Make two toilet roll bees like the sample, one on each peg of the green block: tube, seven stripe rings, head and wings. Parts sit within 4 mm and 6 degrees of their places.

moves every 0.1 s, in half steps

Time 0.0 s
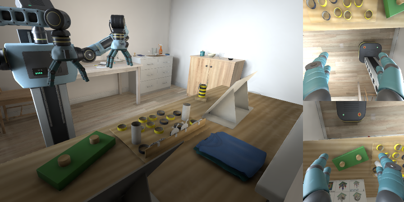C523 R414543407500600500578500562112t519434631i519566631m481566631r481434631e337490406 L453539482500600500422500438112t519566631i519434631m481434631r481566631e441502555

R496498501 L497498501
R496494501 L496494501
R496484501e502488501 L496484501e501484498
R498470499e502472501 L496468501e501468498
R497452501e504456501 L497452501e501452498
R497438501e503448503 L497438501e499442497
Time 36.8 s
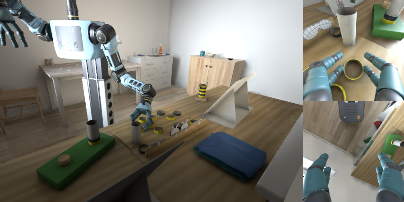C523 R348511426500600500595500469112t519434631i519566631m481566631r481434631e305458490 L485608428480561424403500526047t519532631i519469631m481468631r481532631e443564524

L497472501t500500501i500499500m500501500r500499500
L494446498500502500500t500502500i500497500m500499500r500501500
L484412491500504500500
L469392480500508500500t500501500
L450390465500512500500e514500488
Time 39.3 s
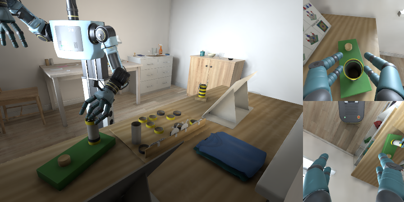C523 R348511426500600500595500469112t519434631i519566631m481566631r481434631e305458490 L437577391451562439422500563047t519532631i519468631m481468631r481532631e450565497

L499560502
L499578502
L499582502
L499572504t500504500i500496500m500497500r500503500
L499544504
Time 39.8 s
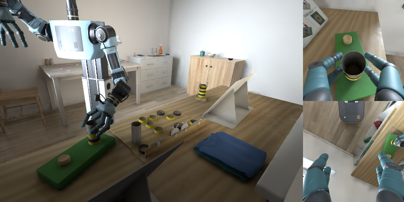C523 R348511426500600500595500469112t519434631i519566631m481566631r481434631e305458490 L437592391450561439422500563051t519534631i519467631m481467631r481533631e447566499

Lm500497500r500503500
L499504504
hold
hold
L514486517500496500500t500502500i500498500m500498500r500502500
L530476537500492500500
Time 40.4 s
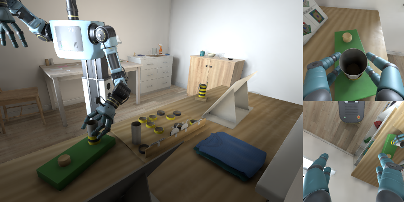C523 R348511426500600500595500469112t519434631i519566631m481566631r481434631e305458490 L437594392451562438422500563055t519536631i519464631m481464631r481536631e447566500

L555478565500484500500
L573492588500478500500
L587504603500474500500e485496596
L592508606500472500500
L592510606500470500500
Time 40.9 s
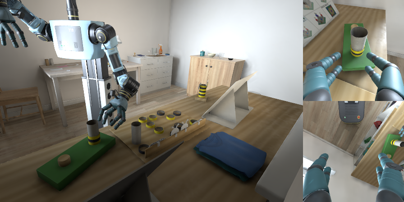C523 R348510426500600500595500469112t519434631i519566631m481566631r481434631e305458490 L451592407459562432414500552058t519537631i519463631m481463631r481537631e446565517

L592510606500470500500
L592510606500470500500
L594510607500470500500
L594510607500470500500
L594510607500470500500
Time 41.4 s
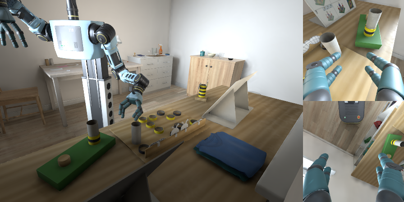C523 R348511426500600500595500469112t519434631i519566631m481566631r481434631e305458490 L473594431476561425405500530058t519537631i519463631m481463631r481537631e441561534

L592510606500470500500
L592510606500470500500
L592512606500470500500
L592512606500468500500
L592510606501470498500
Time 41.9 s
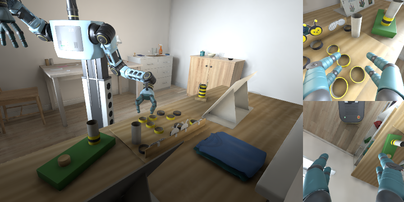C523 R348511426500600500595500469112t519434631i519566631m481566631r481434631e305458490 L491596451491561421401500511058t519537631i519463631m481463631r481537631e437556544

L591510604501470498500
L591510604501470498500
L588512599500470500500
L569518580500476500500
L546524554500484500500
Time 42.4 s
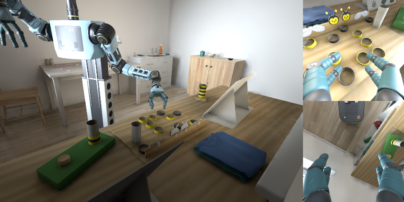C523 R348511426500600500595500469112t519434631i519566631m481566631r481434631e305458490 L512599474509561421401499488058t519537631i519463631m481463631r481537631e437553548

L523522528
hold
hold
hold
hold
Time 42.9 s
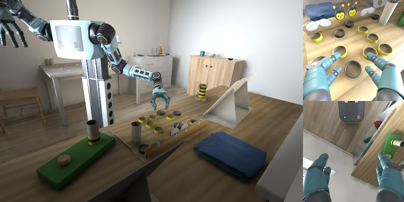C523 R348511426500600500595500469112t519434631i519566631m481566631r481434631e305458490 L515602477512561422401500485058t519537631i519463631m481463631r481537631e438554547

L500512500t500499500i500502500m500502500r500498500
L501524496t500495500i500507500m500507500r500493500
L502534494t500499500i500501500m500501500r500499500
L500534494
L499522497
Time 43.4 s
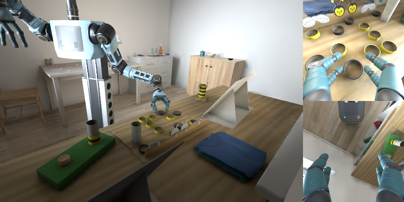C523 R348511426500600500595500469112t519434631i519566631m481566631r481434631e305458490 L515608476512561422401500485054t519536631i519465631m481465631r481535631e439555545

hold
L499502502
Lt500496500i500504500m500504500r500497500
Li500505500m500506500r500494500
L499498502i500503500m500503500r500497500
Lt500497500i500505500m500505500r500495500
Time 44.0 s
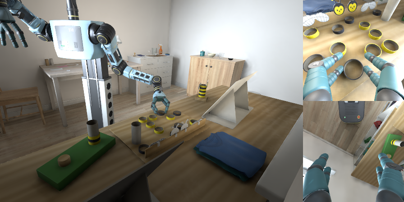C523 R348511426500600500595500469112t519434631i519566631m481566631r481434631e305458490 L515608476512561422401500485049t519533631i519468631m481468631r481532631e439556544

L497494501t500499500i500500501m500501500r500499500
L494472498
L487450489500502500500i500499500
L467434466500510500500
L443436442500518500500
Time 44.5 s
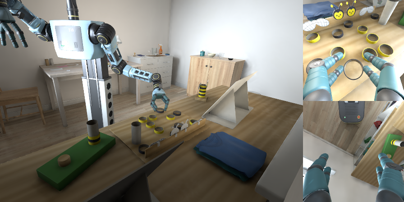C523 R348511426500600500595500469112t519434631i519566631m481566631r481434631e305458490 L513602474511562422401500486047t519531631i519469631m481468631r481532631e438554547

L425444420500524500500
L415456410500526500500e495508490
L412462405498528499500
L410464405498528499500
L410464405498530499500
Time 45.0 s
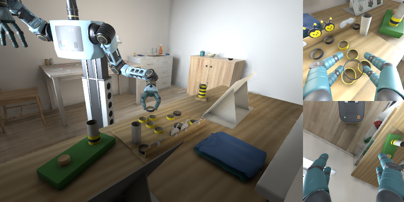C523 R348511426500600500595500469112t519434631i519566631m481566631r481434631e305458490 L496593455497562422400500504046t519531631i519469631m481468631r481532631e437555545

L410464407499530502500
L410464405499530502500
L410464405499528502500
L410464405498528499500
L410462405498528499500r500499500
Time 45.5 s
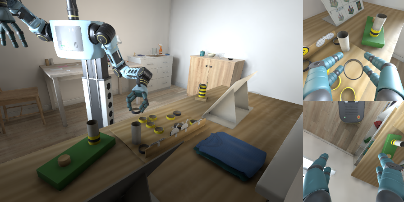C523 R348511426500600500595500469112t519434631i519566631m481566631r481434631e305458490 L477586434481562424403500524046t519531631i519469631m481468631r481532631e443559538

L410462405498528499500
L410464405500528500500
L410464405499528502500
L410464405499528502500
L410464407499528502500
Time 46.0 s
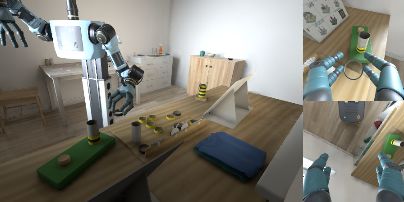C523 R348511426500600500595500469112t519434631i519566631m481566631r481434631e305458490 L460579416467562429409500542046t519531631i519469631m481468631r481532631e451562522

L410464405498528499500
L412464407498528499500
L417466411498526499500r500498500
L434484431500522500500
L454500452500514500500m500501499
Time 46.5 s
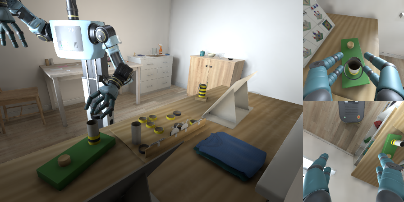C523 R348511426500600500595500469112t519434631i519566631m481566631r481434631e304458490 L440572394453562437420500560046t519531631i519469631m481468631r481532631e456562501

L476508476
hold
Lm500501500
hold
hold
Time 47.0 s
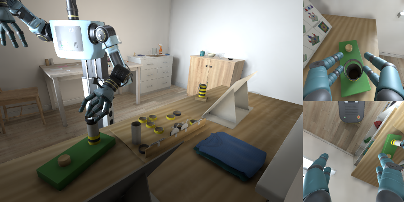C523 R348510426500600500595500469112t519434631i519566631m481566631r481434631e304458490 L437573391451562439422500562046t519531631i519469631m481468631r481531631e456562497

L499508504
L498516506r500499499
L498526506
L498532506
L499548504
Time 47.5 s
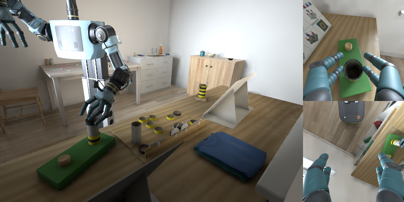C523 R348511426500600500595500469112t519434631i519566631m481566631r481434631e304458490 L437577391451562439422500562046t519531631i519469631m481468631r481531631e455563499

L499564504m500502500
L499568502r500500501
L499562502t500504500i500496500m500498501r500504501
L497540503m500497500r500505500
Li500496500m500496500r500504500
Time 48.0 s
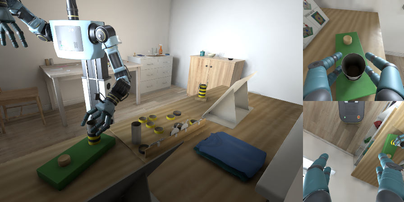C523 R348511426500600500595500469112t519434631i519566631m481566631r481434631e304458490 L437590391451562439422500563052t519535631i519466631m481466631r481535631e452564501

Lr500502500
L499498502t500501500
hold
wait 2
L513486519t500502500i500498500m500498500r500502500e498502512
L531478541500498500500
